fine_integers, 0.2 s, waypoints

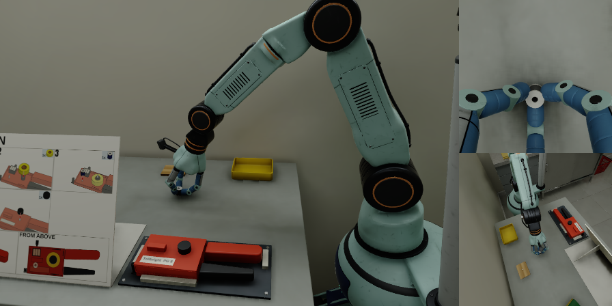R 494 -73 21, 39 -6 -92, -57 -80 -19, 12, tips 0 -15 145, 12 8 145, -11 6 144. Camera 237 656 508, 13 -89 -44, -99 -13 -3
49448,-7288,2092,-28469,9703,-6022,1179,0,-1480,14511,1182,762,14460,-1107,646,14418

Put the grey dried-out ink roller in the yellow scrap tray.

49160,-7480,4082,-28467,9702,-6038,0,0,-186,13896,-424,-226,13494,429,-258,13487
